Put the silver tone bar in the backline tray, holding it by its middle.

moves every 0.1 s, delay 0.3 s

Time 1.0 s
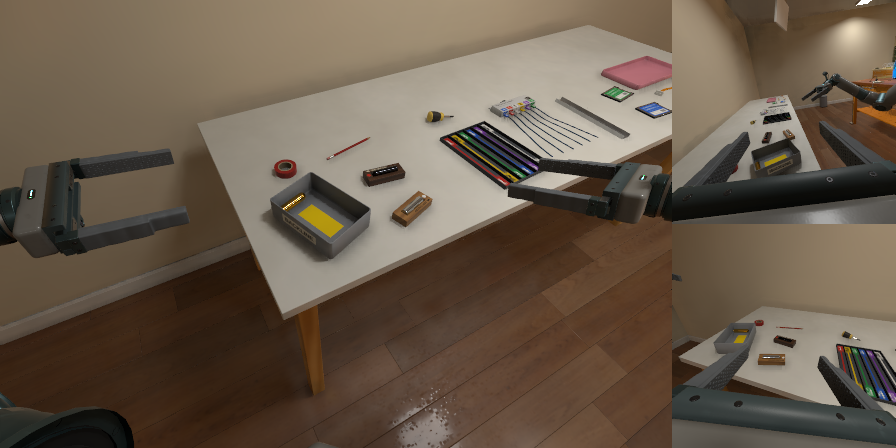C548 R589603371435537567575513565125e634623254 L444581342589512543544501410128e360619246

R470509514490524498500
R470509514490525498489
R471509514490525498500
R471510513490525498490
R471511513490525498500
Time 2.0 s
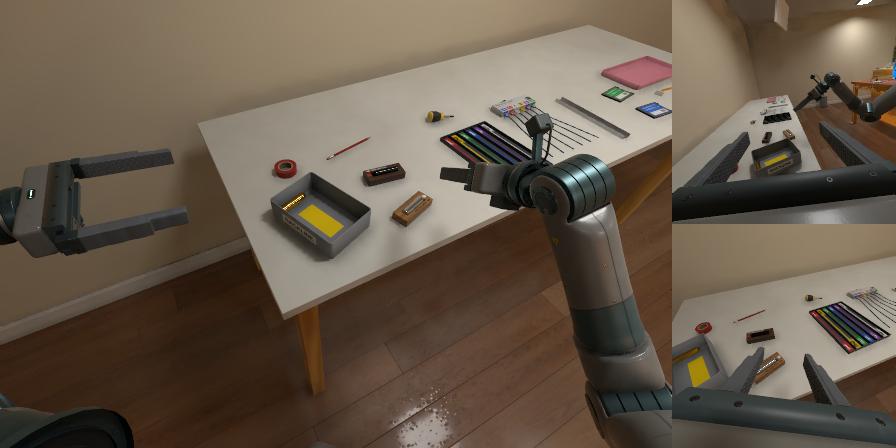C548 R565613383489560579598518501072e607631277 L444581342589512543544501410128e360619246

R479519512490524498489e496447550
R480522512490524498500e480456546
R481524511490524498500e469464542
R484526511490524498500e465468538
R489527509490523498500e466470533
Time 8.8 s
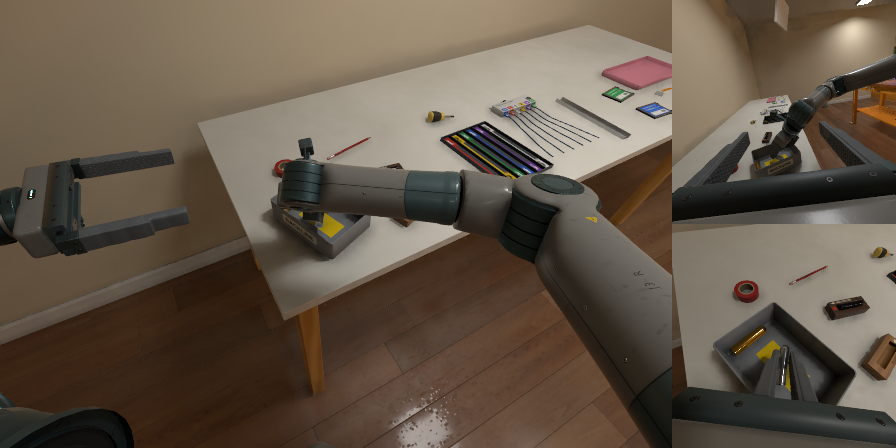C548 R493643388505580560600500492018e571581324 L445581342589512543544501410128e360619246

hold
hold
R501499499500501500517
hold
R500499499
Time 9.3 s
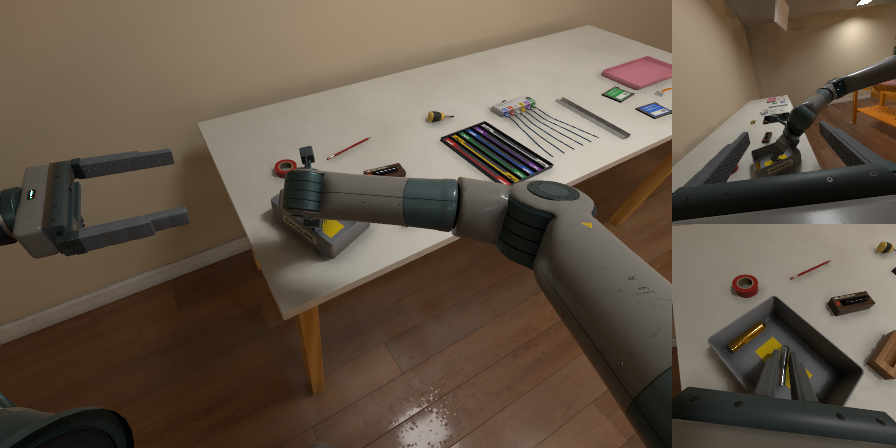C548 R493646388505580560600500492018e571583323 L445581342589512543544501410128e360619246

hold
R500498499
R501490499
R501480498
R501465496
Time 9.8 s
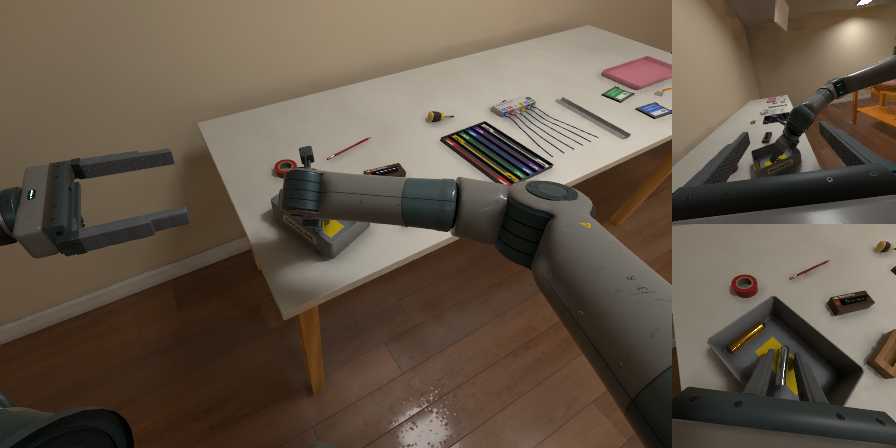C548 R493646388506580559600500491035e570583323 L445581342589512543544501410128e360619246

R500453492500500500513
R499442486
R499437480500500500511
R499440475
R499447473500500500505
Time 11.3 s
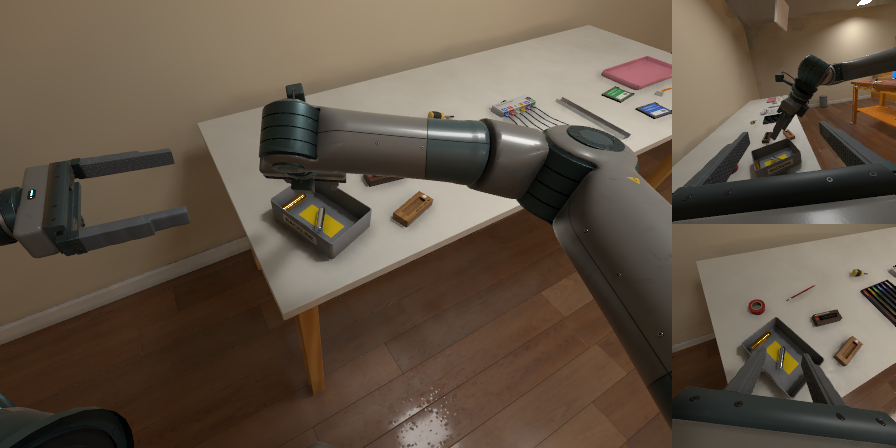C548 R492611376505580560600500491065e572565327 L445581342589512543544501410128e360619246

R501499498
hold
hold
hold
hold
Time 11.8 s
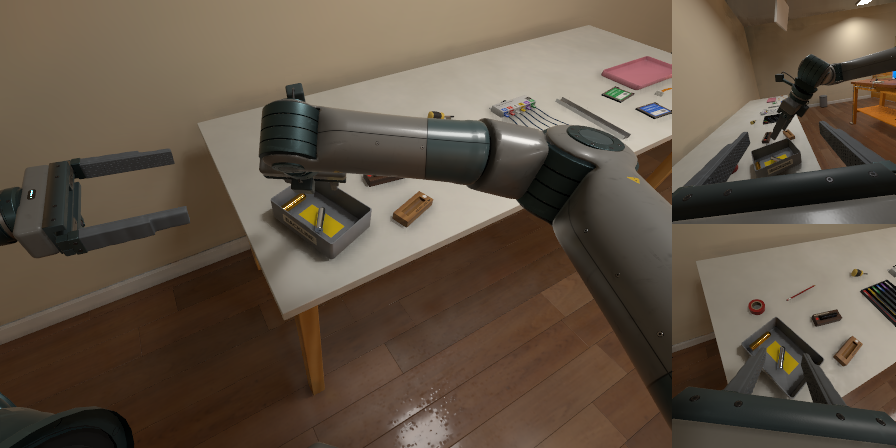C548 R492611376505580560600500491065e572565327 L445581342589512543544501410128e360619246

hold
R501499499
done
